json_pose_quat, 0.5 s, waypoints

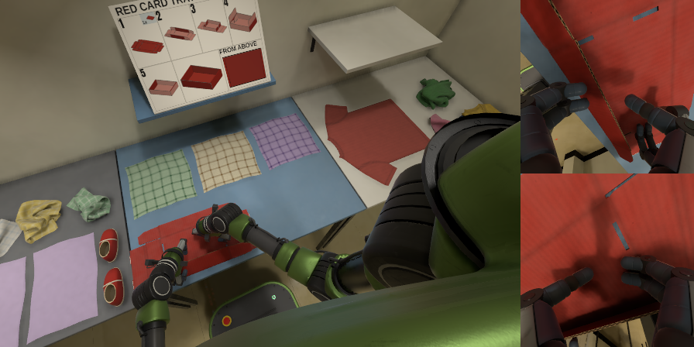R 406 23 3, 2 2 -100, -47 -88 -3, 34, tips 0 -26 130, 12 25 131, -12 25 131. L 355 145 32, 18 -10 -98, 85 -48 20, 46, tips 0 31 129, 12 -33 130, -12 -30 131. Base. Camera 87 -28 940, 46 -21 -86, -41 -91 0
{"right": {"position": [0.406, 0.023, 0.003], "rotation": [0.014, -0.970, 0.244, -0.005], "gripper": 0.034, "thumb": [0.000, -0.026, 0.130], "index": [0.012, 0.025, 0.131], "middle": [-0.012, 0.025, 0.131]}, "left": {"position": [0.355, 0.145, 0.032], "rotation": [0.088, 0.859, 0.502, 0.052], "gripper": 0.046, "thumb": [0.000, 0.031, 0.129], "index": [0.012, -0.033, 0.130], "middle": [-0.012, -0.030, 0.131]}, "base": [0.000, 0.000, 0.000]}

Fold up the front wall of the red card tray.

{"right": {"position": [0.402, 0.021, -0.012], "rotation": [0.001, -0.970, 0.242, 0.001], "gripper": 0.051, "thumb": [0.000, -0.041, 0.135], "index": [0.012, 0.026, 0.132], "middle": [-0.012, 0.029, 0.133]}, "left": {"position": [0.368, 0.144, 0.018], "rotation": [0.089, 0.860, 0.500, 0.053], "gripper": 0.031, "index": [0.012, -0.020, 0.129], "middle": [-0.012, -0.031, 0.131]}}
